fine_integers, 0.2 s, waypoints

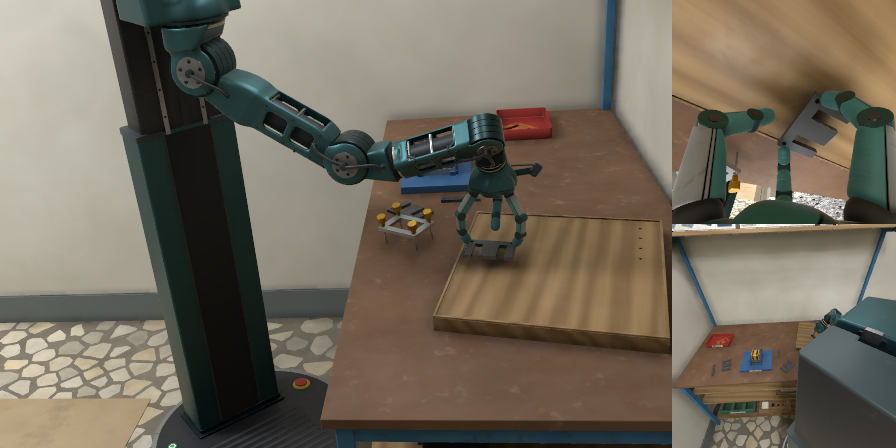R 465 400 71, 0 0 -100, 59 -81 0, 72, tips 0 -20 145, 49 28 153, -49 28 152. Base. Camera 1497 -601 774, -77 47 -42, 56 82 -10
46534,39955,7050,-29812,-9789,-6,7190,0,-2011,14538,4882,2819,15260,-4874,2814,15247,0,0,0

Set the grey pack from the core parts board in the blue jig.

46547,39969,7950,-29843,-9800,-31,5745,0,-2010,14539,982,619,14063,-1025,615,14145,-1,0,1
